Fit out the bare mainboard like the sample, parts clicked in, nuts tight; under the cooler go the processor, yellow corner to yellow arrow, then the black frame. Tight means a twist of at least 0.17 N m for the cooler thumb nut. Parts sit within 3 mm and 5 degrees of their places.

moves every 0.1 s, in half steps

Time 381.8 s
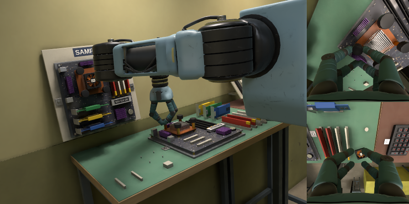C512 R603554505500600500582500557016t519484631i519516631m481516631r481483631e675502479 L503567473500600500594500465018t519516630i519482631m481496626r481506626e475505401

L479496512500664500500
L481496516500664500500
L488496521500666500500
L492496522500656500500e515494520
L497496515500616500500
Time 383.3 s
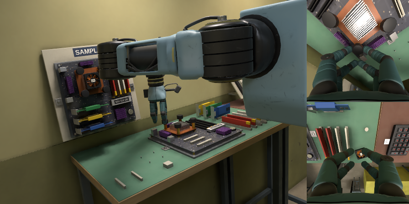C512 R603554505500600500582500557016t519484631i519516631m481516631r481483631e675502479 L500567477500600500494500400023t519519631i519480631m481493627r481508627e478504404

L504500476500364500500t500505499i500495499m500491501r500508501
L508500474500346500500t500505500m500488503r500511503
L514500476500338500500t500502500i500498500m500488503r500511503
L518498478500336500500m500491503r500509503
L521500483500336500500
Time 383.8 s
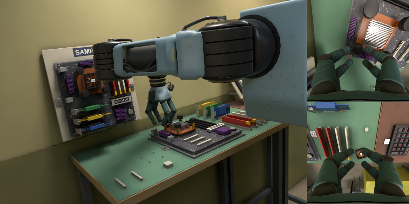C512 R603554505500600500582500557016t519484631i519516631m481516631r481483631e675502479 L502567473500600500583500445031t519523631i519476631m481480630r481520630e475504401

L525500488500336500500i500501500m500497501
L526500494500334500500e504498505
L527498499500334500500r500501500e508496513
L524498504500334500500m500499500e511494515
L522498510500334500500r500501500
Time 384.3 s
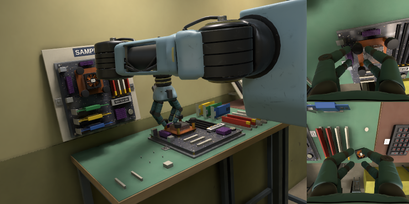C512 R603554505500600500582500557016t519484631i519516631m481516631r481483631e675502479 L507567473500600499586500551030t519523631i519477631m481478631r481522631e476504403

L516498516502334501500
L514500519502336501500
L508500523502336501500
L503500524500336500500
L497498522500334500500
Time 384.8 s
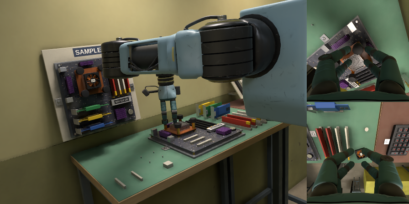C512 R603554505500600500582500557016t519484631i519516631m481516631r481483631e675502479 L509567477500600500491500600030t519523631i519477631m481477631r481523631e480504407

L491498520500334500500
L486498517502334501500
L481498516502336501500
L478498511502336501500e504496505
L477500506502336501500e502496501
